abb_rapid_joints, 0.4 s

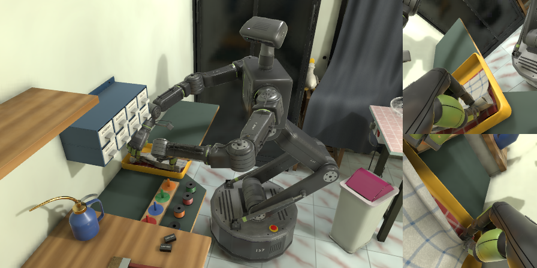R joints 81 -14 -90 39 82 -42 -25, 608 194 757, 30 -5 -95, 29 96 4, 0, tips 11 42 124, 24 50 126, 6 45 63, -10 43 56, -22 42 51. L joints 75 64 -84 88 129 -74 -95, 441 268 765, 9 -17 -98, 30 94 -14, 0, tips 15 -38 125, 16 -53 126, 6 -45 63, -10 -43 56, -22 -42 51. Torso joints 263. Base. Camera 352 1298 1574, -3 -85 -53, -100 3 0
T_ROB_R: MoveAbsJ [81.2,-13.8,-90.4,38.9,82.3,-41.6,-25.0], vmax, fine, tool0;
T_ROB_R: g_MoveTo 0.0;
T_ROB_R: Set_thumb [11.1,41.7,123.9];
T_ROB_R: Set_index [23.6,50.1,125.7];
T_ROB_R: Set_middle [6.2,44.8,62.6];
T_ROB_R: Set_ring [-9.7,42.7,55.9];
T_ROB_R: Set_little [-21.8,41.5,51.0];
T_ROB_L: MoveAbsJ [75.4,63.5,-83.6,87.8,129.2,-74.2,-94.9], vmax, fine, tool0;
T_ROB_L: g_MoveTo 0.0;
T_ROB_L: Set_thumb [14.7,-38.3,125.3];
T_ROB_L: Set_index [16.5,-52.5,125.9];
T_ROB_L: Set_middle [6.2,-44.7,63.0];
T_ROB_L: Set_ring [-9.7,-42.7,55.7];
T_ROB_L: Set_little [-22.0,-42.0,50.8];
Set_torso [263.4];
Set_base [0.0,0.0,0.0];

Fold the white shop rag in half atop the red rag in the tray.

T_ROB_R: MoveAbsJ [81.5,-13.7,-90.3,39.2,82.2,-41.8,-24.7], vmax, fine, tool0;
T_ROB_R: g_MoveTo 13.0;
T_ROB_R: Set_thumb [15.3,23.2,124.6];
T_ROB_R: Set_index [17.0,69.4,125.7];
T_ROB_R: Set_middle [6.2,43.8,73.3];
T_ROB_R: Set_ring [-9.6,40.3,64.4];
T_ROB_R: Set_little [-20.8,39.3,58.2];
T_ROB_L: g_MoveTo 0.1;
T_ROB_L: Set_thumb [16.7,-57.1,118.7];
T_ROB_L: Set_index [19.2,-36.1,119.2];
T_ROB_L: Set_middle [6.2,-44.8,63.0];
T_ROB_L: Set_ring [-9.8,-42.5,55.7];
T_ROB_L: Set_little [-21.5,-41.3,51.1];
